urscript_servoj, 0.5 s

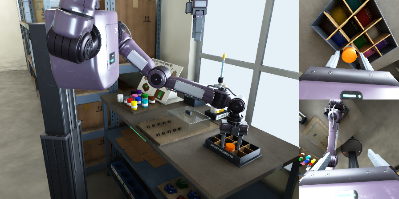R joints 164 -5 -137 89 -30 75 -166, 442 27 541, 0 0 -100, 0 -100 0, 110. L joints 46 -10 -10 34 -3 -81 103, 642 85 55, 0 0 -100, 100 -8 0, 56. Torso joints 814. Base. Camera 368 -845 608, -10 93 -35, 99 11 1
servoj([2.8695, -0.0794, -2.3859, 1.5516, -0.5181, 1.3023, -2.8949]) # right
rq_move(0) # right
servoj([0.8081, -0.1677, -0.1710, 0.5860, -0.0562, -1.4061, 1.7894]) # left
rq_move(126) # left
set_torso([0.814])
set_base([0.000, 0.000, 0.0000])

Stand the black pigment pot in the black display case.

servoj([2.8701, -0.0794, -2.3851, 1.5520, -0.5183, 1.3024, -2.8943]) # right
servoj([0.6882, -0.1374, -0.1641, 0.8698, -0.0402, -1.5685, 1.8074]) # left
set_base([0.000, 0.000, 0.0002])
